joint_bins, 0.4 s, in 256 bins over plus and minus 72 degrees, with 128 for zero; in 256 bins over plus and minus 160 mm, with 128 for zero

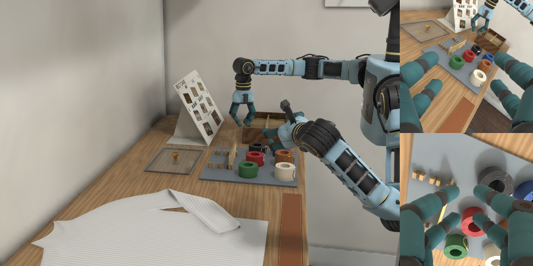R joints 82 50 -78 85 -96 95 14, 534 -278 143, 0 0 -100, -93 -36 1, 14, tips 19 -15 131, 19 16 131, -19 15 131, -19 -15 131. L joints -7 25 41 130 -71 91 -109, 373 248 280, 42 -89 -20, -79 -46 41, 59, tips 19 38 131, 19 -38 131, -19 -38 131, -19 38 131. Torso joints 727. Base. Camera 349 1396 629, 20 -93 -30, -98 -21 0

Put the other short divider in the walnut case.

125 107 124 116 123 122 162 33 128 128 128 128 128 128 128 128 128 128 128 128 128 128 128 128 128 128 128 136 128 128 128 128 128 128 128 128 128 128 128 128 128 128 128 128
